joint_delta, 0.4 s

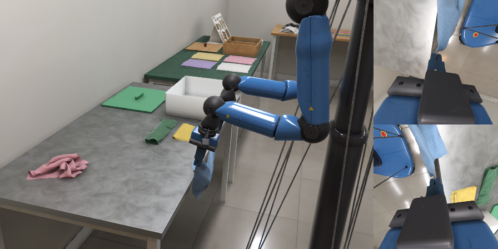R joints -23 -14 113 -2 -86 -68, 374 -100 940, 21 6 -98, 98 0 21, 2. L joints -6 -17 115 1 -85 -84, 374 179 939, 21 -5 -98, -98 -1 -21, 2. Torso joints 842. Base. Camera 62 1422 1612, 26 -89 -38, -96 -29 4

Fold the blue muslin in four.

R501530410501535500503 L511530414499531488498 B500500500
